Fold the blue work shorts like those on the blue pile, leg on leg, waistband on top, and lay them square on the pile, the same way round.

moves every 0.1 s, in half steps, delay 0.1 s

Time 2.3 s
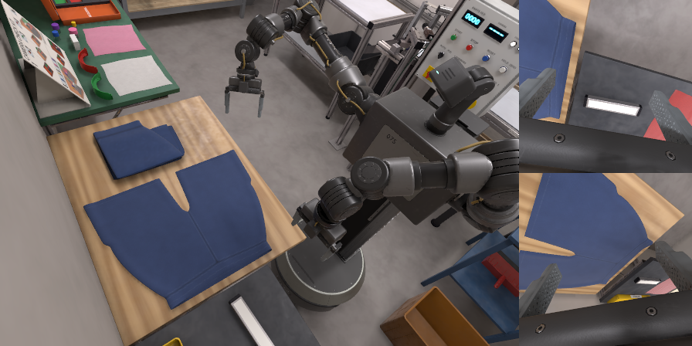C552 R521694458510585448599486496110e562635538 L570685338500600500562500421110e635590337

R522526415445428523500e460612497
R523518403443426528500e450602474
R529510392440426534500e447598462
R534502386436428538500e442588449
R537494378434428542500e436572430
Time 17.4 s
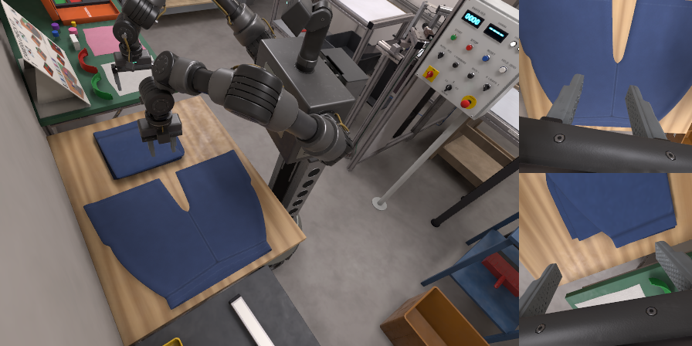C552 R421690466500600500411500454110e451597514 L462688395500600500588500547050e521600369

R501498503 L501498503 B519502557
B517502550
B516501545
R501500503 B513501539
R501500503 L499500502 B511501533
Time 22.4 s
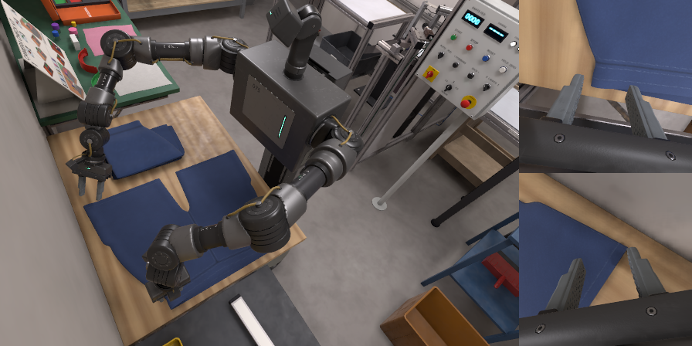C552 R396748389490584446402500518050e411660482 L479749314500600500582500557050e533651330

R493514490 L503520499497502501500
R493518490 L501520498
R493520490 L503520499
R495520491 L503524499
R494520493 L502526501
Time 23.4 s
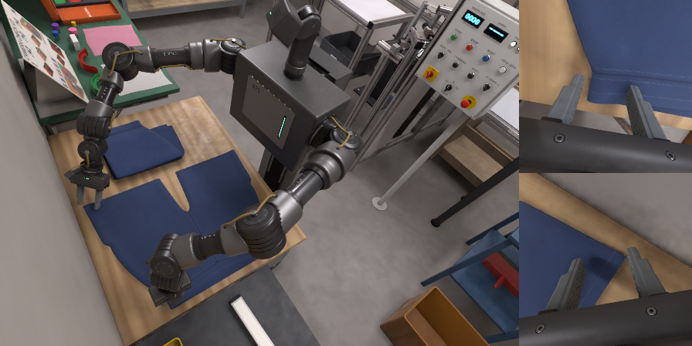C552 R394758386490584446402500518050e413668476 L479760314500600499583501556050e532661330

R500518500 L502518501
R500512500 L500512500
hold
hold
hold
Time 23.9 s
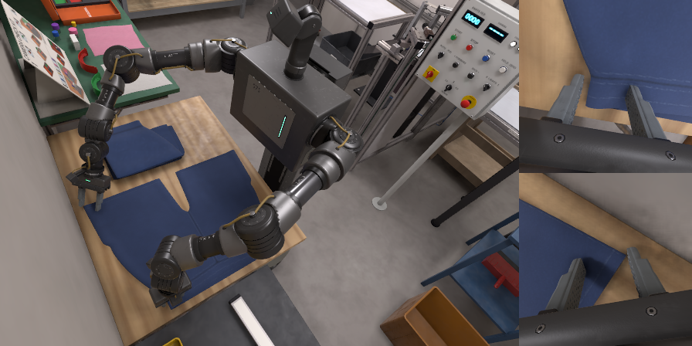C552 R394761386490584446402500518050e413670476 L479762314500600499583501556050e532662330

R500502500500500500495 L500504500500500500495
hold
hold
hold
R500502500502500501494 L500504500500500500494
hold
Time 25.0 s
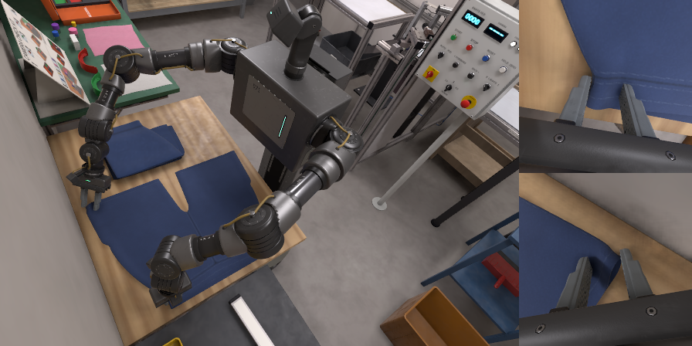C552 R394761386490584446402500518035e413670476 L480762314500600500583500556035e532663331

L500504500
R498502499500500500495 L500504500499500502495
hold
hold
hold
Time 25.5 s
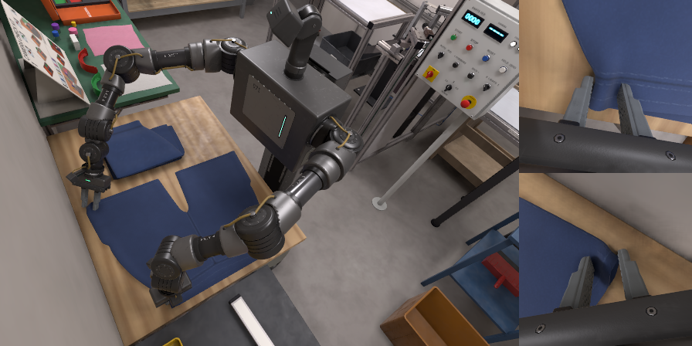C552 R394761386490584446402500518030e413670476 L480762314500600500583500556030e532662330

R500502500502500501494 L499504497500500500494
hold
hold
hold
R498502499500500500496 L501504498498500499495
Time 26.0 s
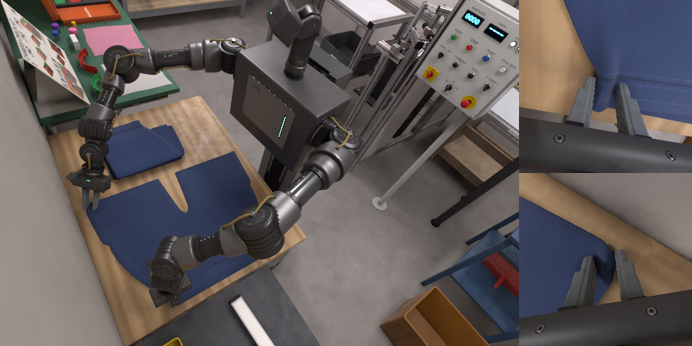C552 R394761386490584446402500518024e413669476 L479762314500600500583500556024e532663330

hold
hold
hold
R498502499500500500494 L501504498500500500494
hold
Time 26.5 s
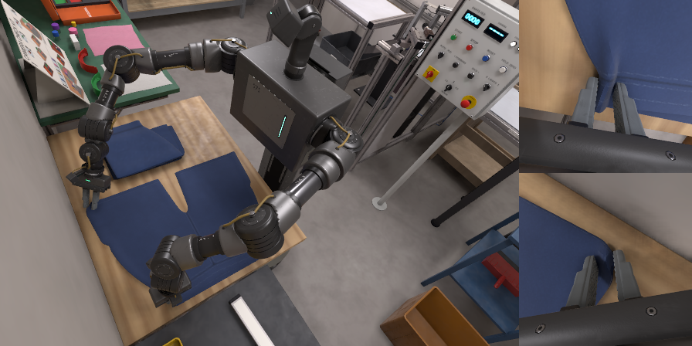C552 R394761386490584446402500518015e413670476 L479762314500600500583500556014e532662330

hold
R500502500
R500502500502502501495 L501504498500500500495
hold
hold
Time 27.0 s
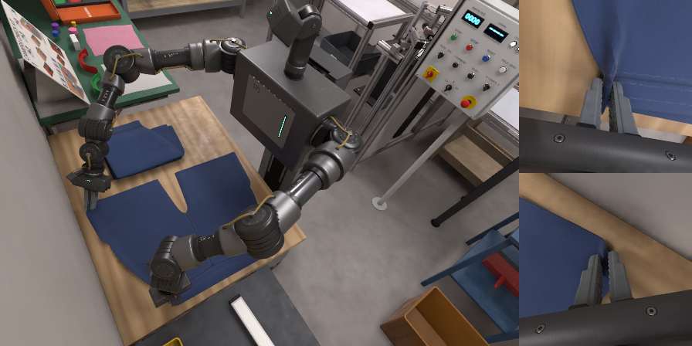C552 R394761386490584447402500519010e413669476 L479762314500600500583500556010e532663330

hold
R498502499500500500497 L501504498498500499497
hold
R498502499500500500503
hold
R498502499500500500495
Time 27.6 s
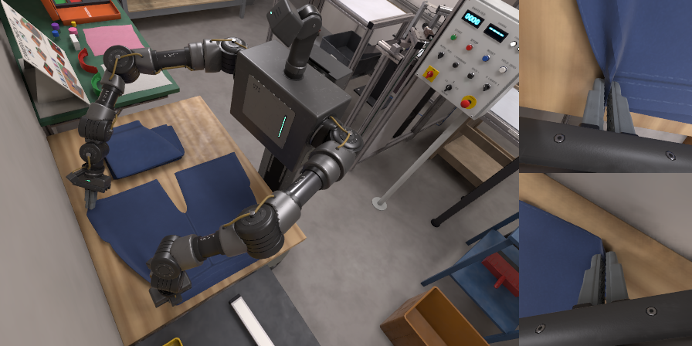C552 R394761386490584446402500519005e413670476 L479762314500600500583500556006e532662330

hold
hold
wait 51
R500492500501498503500 L501498498
R502480501 L503490499499500502500
R504472502501496503500 L504484500
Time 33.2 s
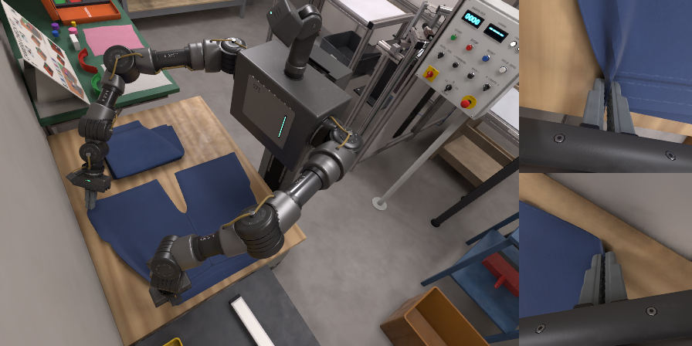C552 R394759386490584446402499518003e413668476 L479761314500600499583501556006e532662330

R508468506501496503500 L505482503499500502500
R512466508503494504500 L507480503496500503500
R514464509502494505500 L509480504
R514462509502492505500 L509478504498500504500
R516460512502492505500 L511478505498502504500
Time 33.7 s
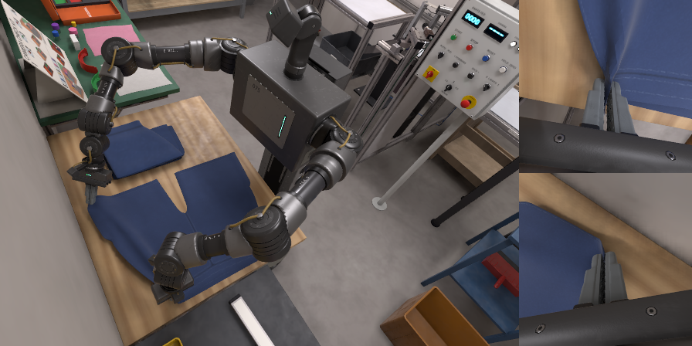C552 R397751388489584447401496513003e412662479 L481756315497600498583504556006e537657326

R520456514502490505500 L512476508497502505500
R524454515501490507500 L514476509496500505500
R525454516503488508500 L515474509496500505500
R529454518503488508500 L515474509497500505500
R531454519503488508500 L517474510497500505500
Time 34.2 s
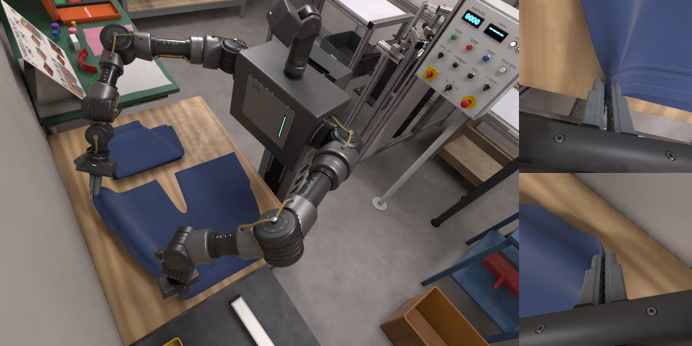C552 R402740392489584447401490505003e411653485 L484751317493600495583509555006e544652322

R532452522503488508500e501456522 L519472511497500505500
R534450522503488508500 L521472512495500506500
R537452524504488506500 L521474512495500506500
R539452525504486506500 L521474512496500505500
R539452525503486508500 L523474513497500505500
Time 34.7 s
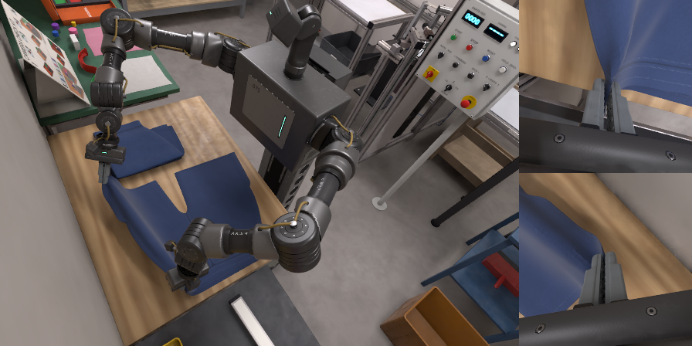C552 R411728397489585448401484494003e411643491 L489744320487599491582515555006e552646318

R539454525503488508500 L522474515497500505500
R541456526503488508500 L525476514496500505500
R543458527503488508500 L525478514496502505500
R542458528503488508500 L525476514496500505500
R543460527503488508500e510460511 L524478515497500505500
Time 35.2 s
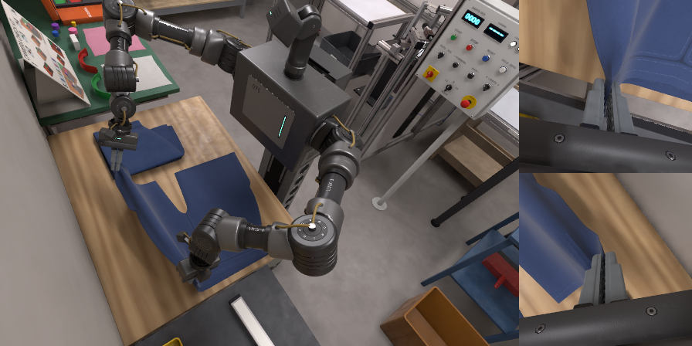C552 R422716404488585448404476483003e412635496 L495737324482598488582521554006e560642316

R543462527503488508500 L524480515497500505500
R543466527506488507500 L524480515497500505500
R540468528504488506500 L523482513496500505500
R540470528504490506500 L522484515496500505500
R536472526502490505500 L521484512496500505500
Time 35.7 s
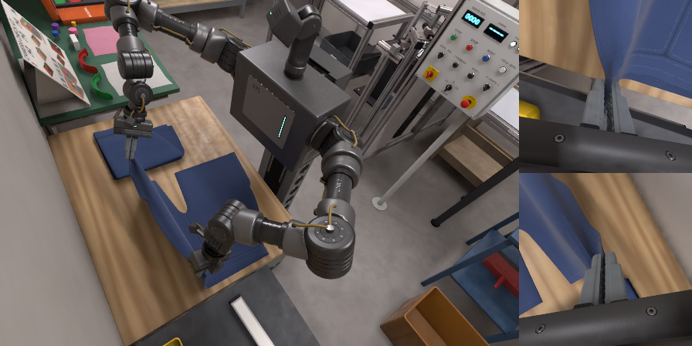C552 R432708410488585449408471473003e415627498 L500733327478596485580526553006e566639314

R535474523504490506500 L521484512
R536476521504492506500 L521488512498500504500
R533478520502492505500 L519490511498502504500
R531482519502492505500e513470501 L518490508496500503500
R526484519502492505500 L515490509496500503500
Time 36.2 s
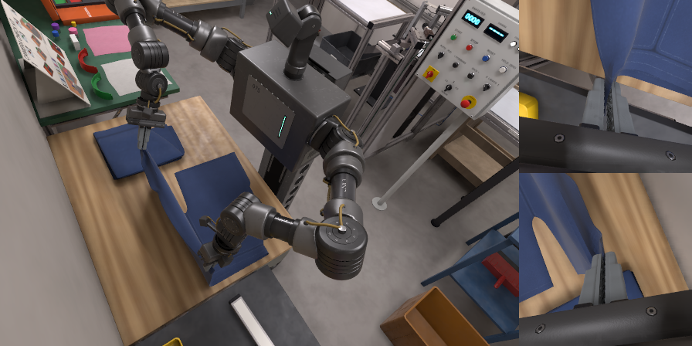C552 R441702416488585449412468466003e418620499 L505729330474595484580531552006e570637313

R525486518502494505500 L514492509498500504500
R521488516503494504500 L513494506
R518490513503496504500 L511496505499500502500
R512494508 L507498503
L504500502
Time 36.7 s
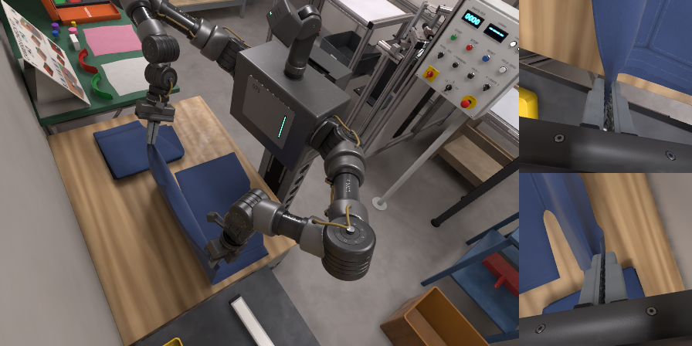C552 R447699420487586450415465462003e420616498 L508728332472594482579533552006e573637313

L502500501498500499500
hold
hold
hold
hold
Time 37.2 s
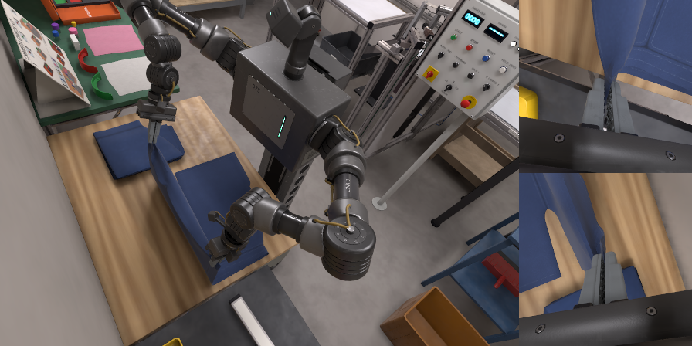C552 R447699420487586450415465462003e420616498 L508728332472594482579534551006e573636313

hold
hold
hold
hold
hold
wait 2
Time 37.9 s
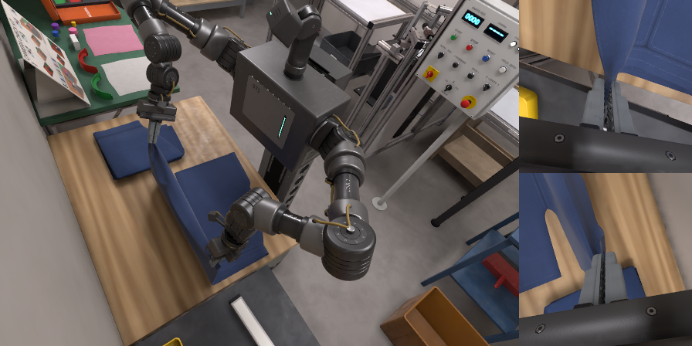C552 R447699420487586450415465462003e420616498 L508728332472594482579534551006e573636313

hold
L499500497
R499498497500498500500 L500500496 B499500499
R497498496 L498500495 B498500499
R495498496 L498500495 B497500498
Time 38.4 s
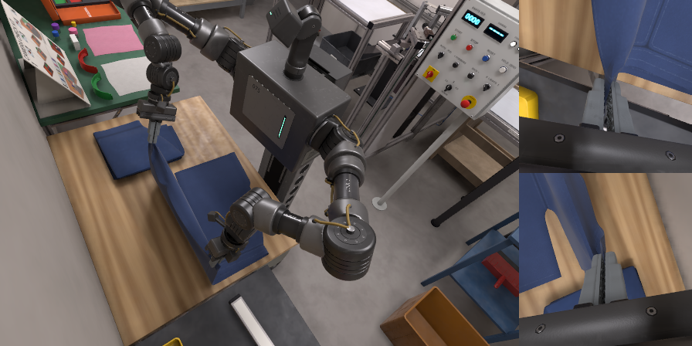C552 R446699419488586450415465461003e420616499 L508728332472594482579534551006e573636313

R494498495 L496500494 B496500497
R493500490 L495502491500498500500 B494500496
R493500488 L494502489e500498500 B493500496
R491500487 L497500488e499494502 B493500495
R490498484500498500500 L496498485 B492500495
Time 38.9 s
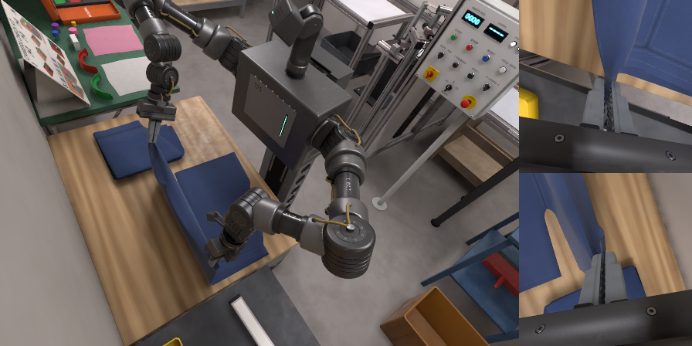C552 R446699420487586450414465462003e422617502 L508728332472594482579534551006e573636315

R487498481 L494500484500498500500 B491500494
R486498478500498500500 L493500481 B490500494
R487498476499498502500 L494500480500496500500 B489500493
R485500475501496503500 L495500478 B488500493
R486500474 L495500478 B488500492
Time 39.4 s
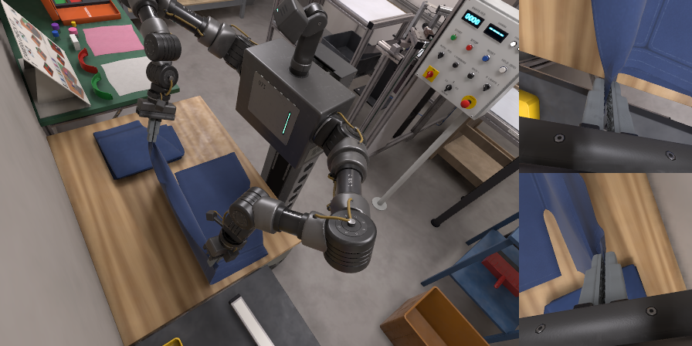C552 R446699421487586450414465462003e426618506 L507728333472594482579533551006e575637318

R483498470500498500500 L494498475498498499500 B487500492
R481498469500498500500 L492500474498496499500 B486500491
R481500469500496500500e501500483 L492500474500496500500 B485500491
R482498467500496500500 L494500475500496500500 B485500490
R481498465500496500500 L494498471500496500500 B485500490
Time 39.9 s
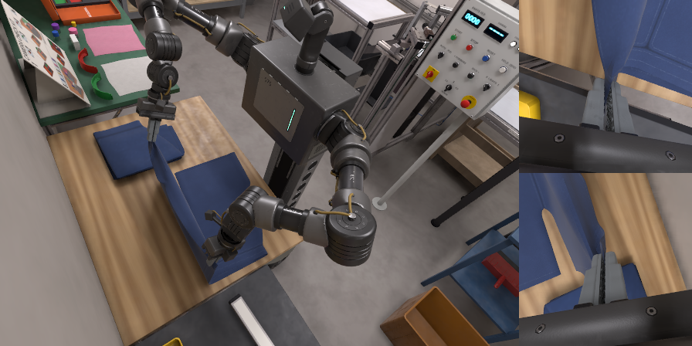C552 R446699422487586450414465463003e433619510 L506728333472594483580533550006e576638322

R478498461500496500500 L493500468500496500500 B484500490
R478500461499496502500 L493500468499496502500 B483500490
R478500461499496502500 L493500468497496501500 B483500489
R480498462499496502500 L494498471498496499500 B483500489
R478498461500496500500 L492498470500496500500 B482500489
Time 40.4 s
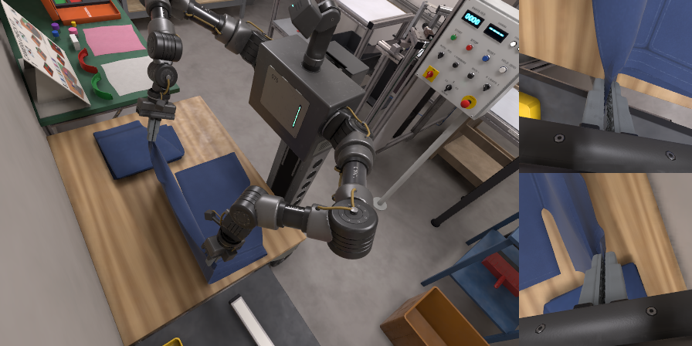C552 R446699422487585450414465463003e440621514 L505728333472594482580533550006e578639327

R476500458500496500500 L492500465500494500500 B482500488
R476498458500496500500 L494498466 B482500488
R478498457502496501500 L494498466498496499500 B482500489
R478500457502496501500 L496500467500496500500 B482500489
R478498457499494502500 L495500464500494500500 B482500488
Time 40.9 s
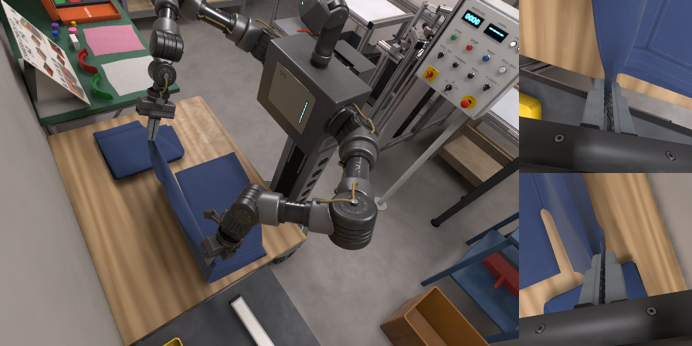C552 R445699422487586451414466463003e450623516 L505728334472594483580533550006e580639332

R477498459 L494500466 B482500488
R477498459499496502500 L493500468498496499500 B482500489
R477500459500496500500 L496500467498494499500 B482500489
R480498458500494500500e509500458 L496500467499494502500 B483500489
R480498458 L496500467499496502500 B484500489
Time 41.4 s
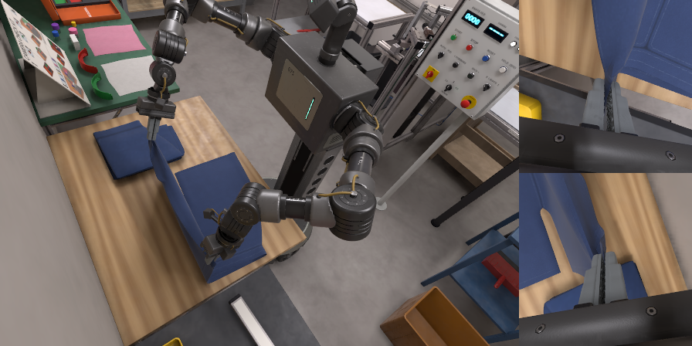C552 R445699423487586450414466463003e460625518 L505728334472594482580533550006e581640338

R477498459501496503500 L496500467500496500500 B484500490
R478500461499496502500 L497498470500496500500 B484500490
R480498462499496502500 L497498470498496499500 B484500490
R481498465500496500500 L498498471498496499500 B484500490
R483498466500496500500 L498500472500496500500 B485500491
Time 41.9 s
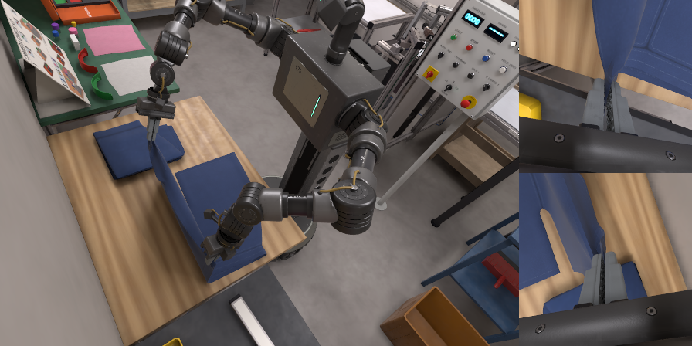C552 R445699423487586450414465463003e470626517 L505728334472594482580533550006e582641343

R483500466500496500500 L498500472500496500500 B487500491
R483500466501496503500 L498500472500494500500 B488500492
R484500468501496503500 L498500475 B488500493
R486500469 L500500476498496499500 B488500493
R489498473500498500500 L501498478 B489500493
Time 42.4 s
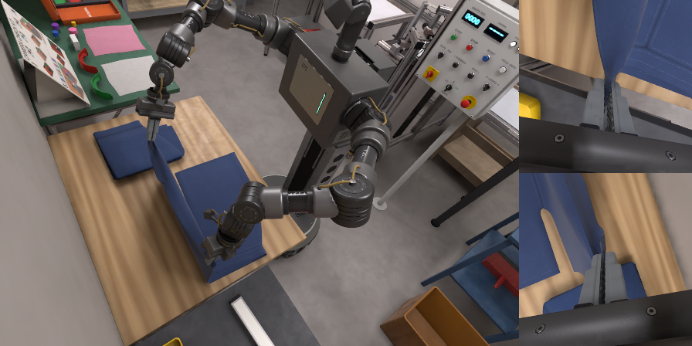C552 R445699422487586450414465462003e478628514 L505728333472594483580533550006e583642347

R489496477500496500500 L500498482499496502500 B490500494
R489498477 L500500482 B491500495
R490500478 L500500480500498500500 B492500495
R491500481499498502500 L501500483498498499500 B493500496
R493500486 L501500487 B494500496
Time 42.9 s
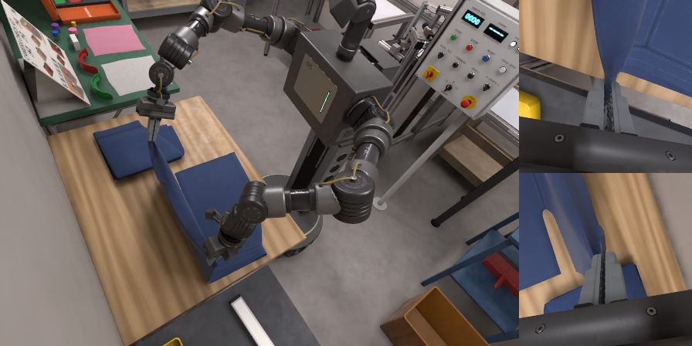C552 R446699421487586450414465463003e485630512 L506728333472594482580533550006e584643349

R495498487 L502500490500498500500 B495500497
R496498489502498501500 L502500490500498500500 B496500498
R496498489 L504500491500498500500 B497500499
R500498491 L506500492
R501500494 L505500494500498500500 B499500499
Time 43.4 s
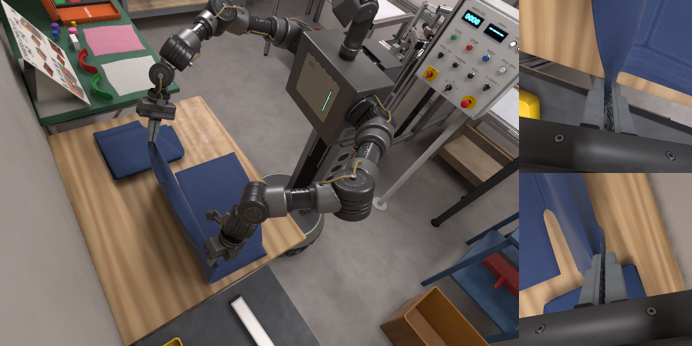C552 R446699420487586450414465462003e488631509 L507728333472594482579533551006e585643350

R501500498500498500500
R500498500 L503498499
hold
hold
R501500498 L504500497
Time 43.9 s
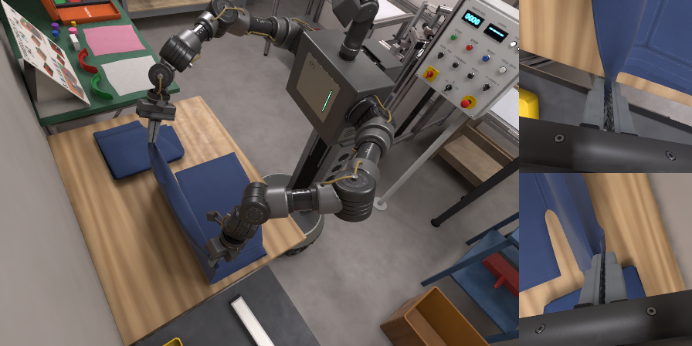C552 R446699420488586450414465461003e489631509 L508728332472594482579533551006e585643350

hold
hold
hold
R500500500500500500500
hold
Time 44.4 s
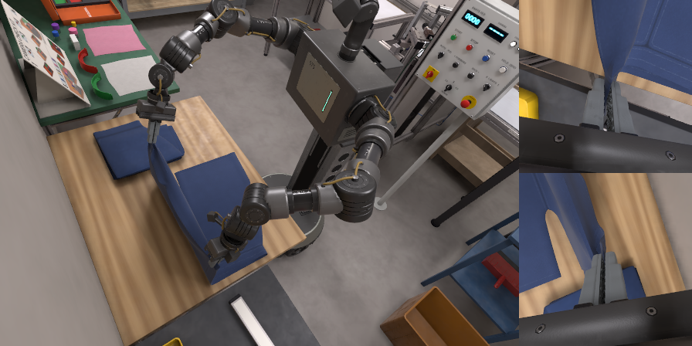C552 R446699420488586450414465461003e489632509 L508728332472594482579533551006e586643350

hold
R501498503
hold
hold
hold
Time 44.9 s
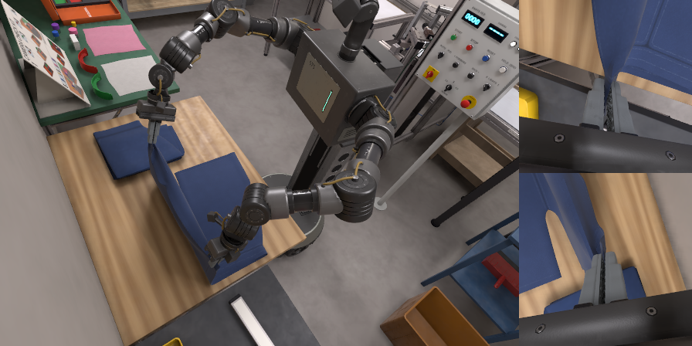C552 R446699420488586450414466462003e489632509 L508728332472594482579533551006e586643350

hold
hold
hold
hold
hold
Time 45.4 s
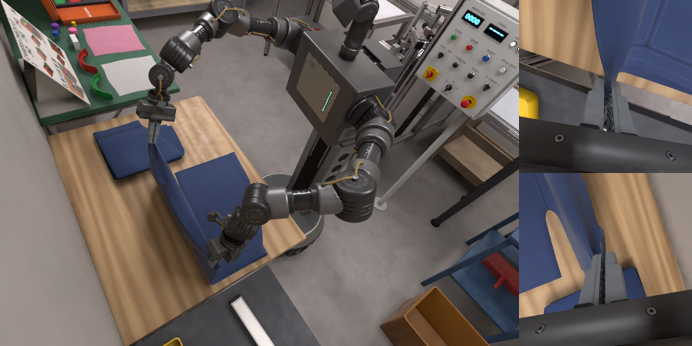C552 R446699420488586450414466462003e489632509 L508728332472594482579533551006e586643350

hold
R507494508501498503500 L507496503
R518490513500494504500 L514492507499498502500
R528486520502492505500 L519490511498498504500
R533486524502492505500 L521490512496498503500
R536488526502492505500 L521492512496500505500
R540490528502490505500 L523494513496500505500
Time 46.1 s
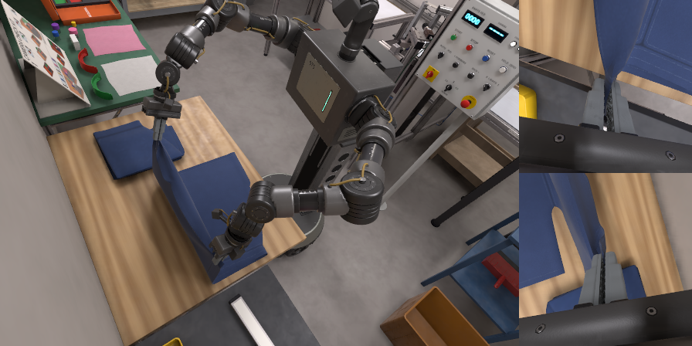C552 R453697424487585450418462456003e487627516 L512726334469593480578536551006e591642348

R545496532503488508500 L525498516497500505500
R548504534503488508500 L527502517497500505500
R552512535503488508500 L529506518496500505500
R553520538505488509500 L531510519495500506500
R555524539505486509500 L531514519495500506500
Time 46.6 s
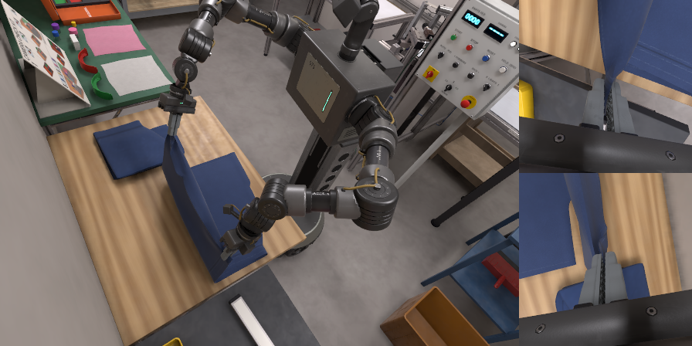C552 R464698431487585450425458449003e485623526 L518727338466591478576541550006e599643344

R556528540505486509500 L533516520495500506500
R557530538503486508500 L534516518495500506500
R558534541505486509500 L533518520497500507500
R558538541505484509500 L535520521497500507500
R558542541504484511500 L533522520495500506500
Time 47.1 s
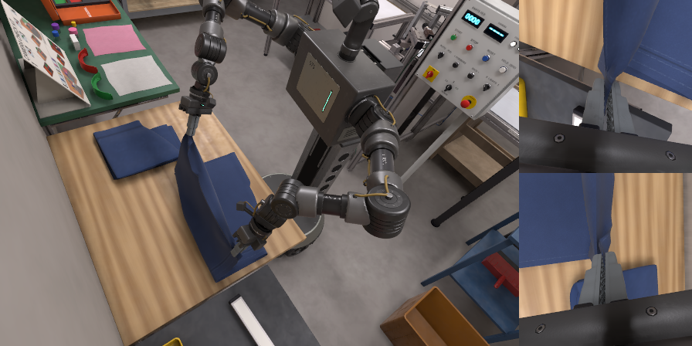C552 R478706440486586451435454439003e484623532 L525731343460588475574548548006e608646341

R556544540504486511500e497506507 L533524520495500506500
R556546540504486511500e497506501 L531526519495500506500
R556548537505484509500e497508496 L531526519495500506500
R554550536505484509500e494518493 L530524516495500506500
R550550535505486509500 L529526518495500506500
